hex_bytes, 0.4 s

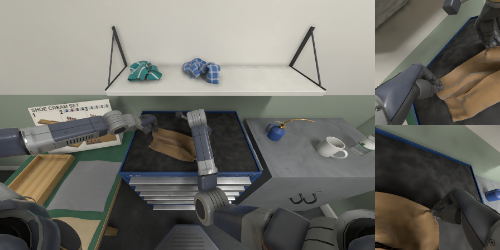R 58 555 431, -12 98 -13, 52 18 84, 0, tips 16 49 124, 23 53 126, 4 47 126, -12 47 122, -28 49 109. L -172 498 440, 12 98 13, -40 17 -90, 0, tips 15 -51 123, 23 -48 125, 4 -50 127, -13 -47 122, -28 -48 110. Base. Head 0 46. Camera 1549, 0 72 70, 100 0 0

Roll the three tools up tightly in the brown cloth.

7EB7A07A47397ED756FFF8008008008017F37F3800800800800800800800800800800800800800800800FFF800800800800800800800800800800800800800800800800800800800800
